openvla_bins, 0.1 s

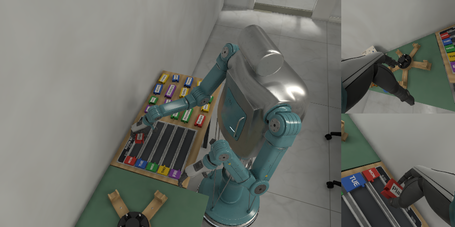R -181 139 1665, 3 67 74, -100 -1 4, 29, tips 15 16 124, 15 75 125, 6 45 63. L 99 288 1252, 2 66 75, 96 -22 18, 96, tips 15 12 123, 21 -106 124, 4 -106 125. Base. Camera 1450, -2 -66 -75

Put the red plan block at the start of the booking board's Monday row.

121 132 122 128 138 139 37 128 128 128 128 128 128 128 128 128 128 128 128 128 128 128 255 128 128 128 128 128 128 128 128 128 128 128 128
